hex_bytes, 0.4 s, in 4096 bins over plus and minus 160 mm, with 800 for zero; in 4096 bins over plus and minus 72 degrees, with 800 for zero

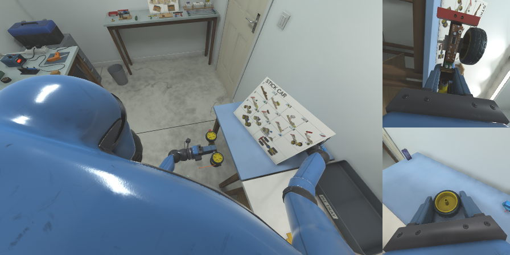R 718 734 363, 39 52 76, 89 0 -46, 64. L 126 693 263, 98 0 19, 0 -100 0, 32. Base. Camera 1556, 0 86 51, 100 0 0

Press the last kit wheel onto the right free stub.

8AB80574880D8017FB6AE800800800800800800FFF800800800
